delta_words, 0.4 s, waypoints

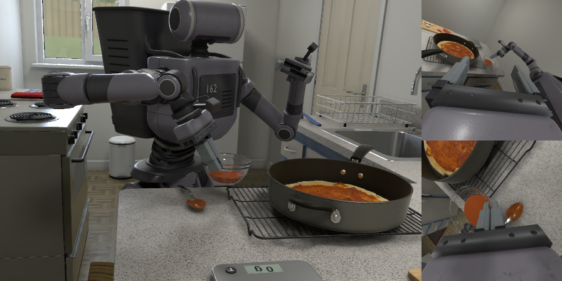R 25 271 925, 51 86 -2, -47 26 -85, 6. L 268 76 1354, -32 7 -95, -90 -35 28, 94. Camera 1280, 1 23 97, 100 -5 0

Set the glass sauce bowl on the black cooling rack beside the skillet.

R right 24 down 12 away 11 ccw 2 close 6 L right 0
